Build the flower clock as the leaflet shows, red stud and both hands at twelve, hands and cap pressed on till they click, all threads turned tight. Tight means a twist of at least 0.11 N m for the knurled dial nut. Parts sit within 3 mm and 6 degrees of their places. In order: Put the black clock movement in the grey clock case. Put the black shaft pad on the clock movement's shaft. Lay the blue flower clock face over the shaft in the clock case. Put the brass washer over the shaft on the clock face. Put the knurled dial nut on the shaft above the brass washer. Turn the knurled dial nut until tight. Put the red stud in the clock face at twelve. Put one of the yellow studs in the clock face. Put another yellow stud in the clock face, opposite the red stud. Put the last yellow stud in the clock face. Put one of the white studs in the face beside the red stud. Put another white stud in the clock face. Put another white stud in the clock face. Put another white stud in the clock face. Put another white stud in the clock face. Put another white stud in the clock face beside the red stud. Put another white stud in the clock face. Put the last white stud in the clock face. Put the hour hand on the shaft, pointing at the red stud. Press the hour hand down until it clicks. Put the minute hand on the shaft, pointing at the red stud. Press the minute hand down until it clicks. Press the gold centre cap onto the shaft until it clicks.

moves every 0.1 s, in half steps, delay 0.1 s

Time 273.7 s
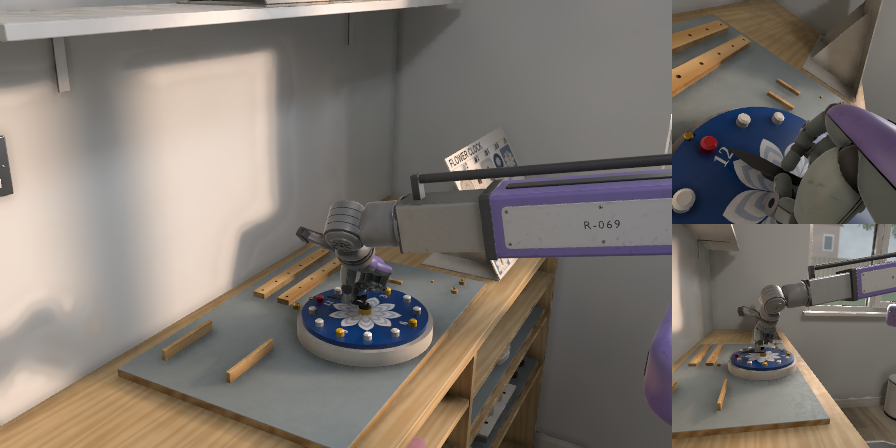C520 R511642542488599509551499586000t518538604i520556602m507533573r492529566l483531558e528588501

R502492501
R502488501
R503482499
R503482499
R502488501
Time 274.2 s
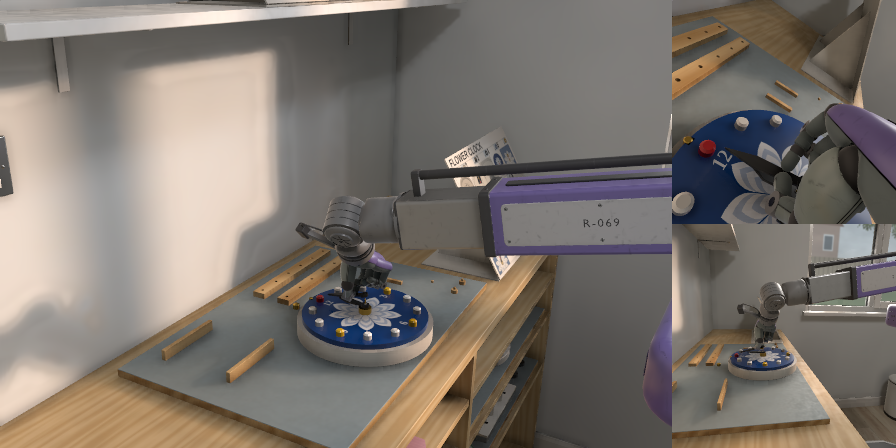C520 R511640542488599509551499586000t518539604i519557604m507533573r492529566l483531558e529586501

hold
hold
hold
R504504498510498518500
R507508497518496534500
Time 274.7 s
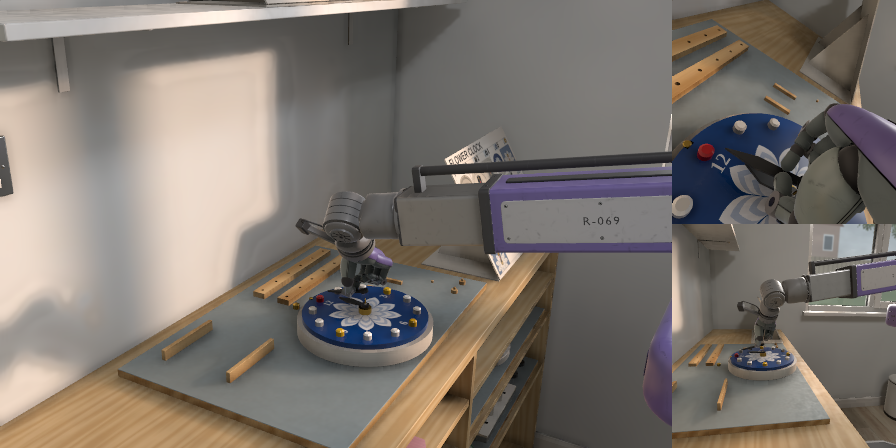C520 R511639542487599509551499586000t518539604i519557604m507533573r492529566l483531558e529585501

R508504496513496528500
hold
R502500501501500503500
R502500501
hold
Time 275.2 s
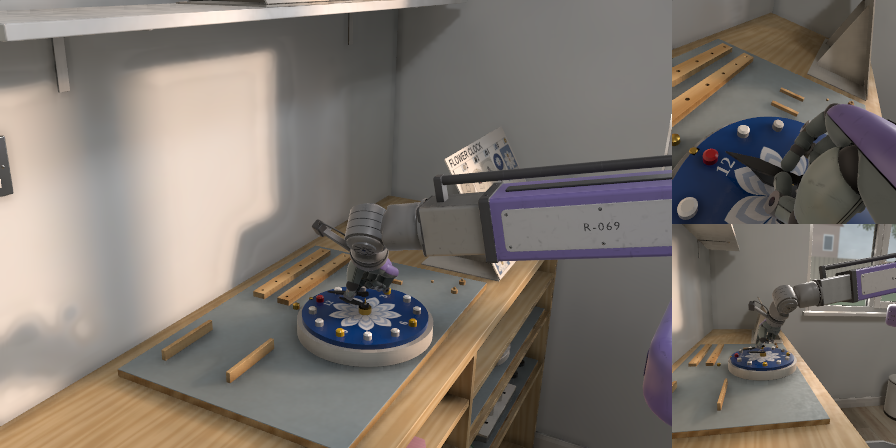C520 R511640542471594516550500587000t518539604i519557604m507533573r492529566l483531558e537588497

R502504501500496500500
R503510502500492500500
R504512501
R503508499
R500504500500498500500
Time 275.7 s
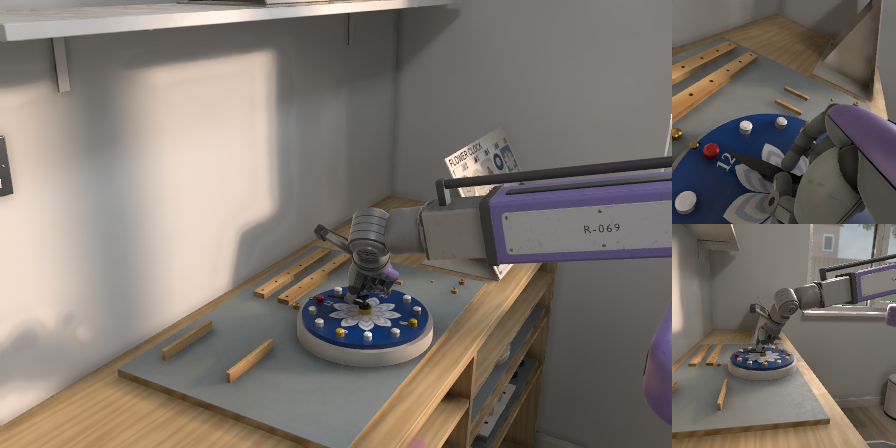C520 R511642542471594515547500588000t518539604i519557604m507533573r492529566l483531558e538589497

hold
hold
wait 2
R503500499
hold
hold
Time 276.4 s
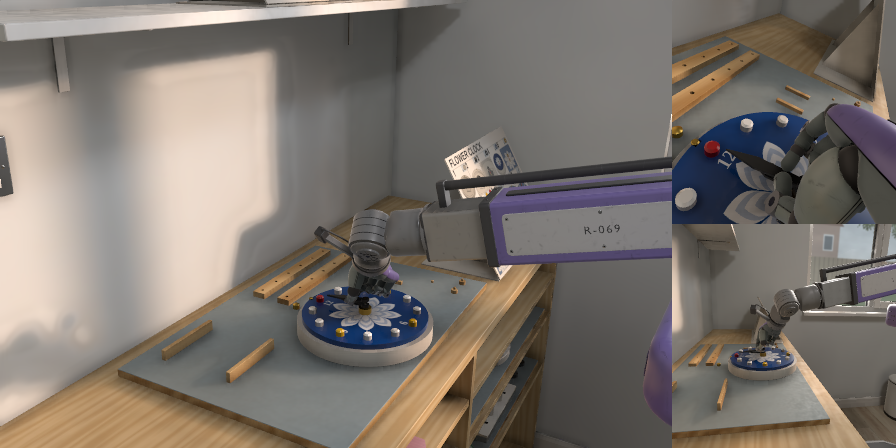C520 R511642542471594515546500589000t518539604i519557604m507533573r492529566l483531558e538590497

R503498502
hold
hold
R501500503
hold
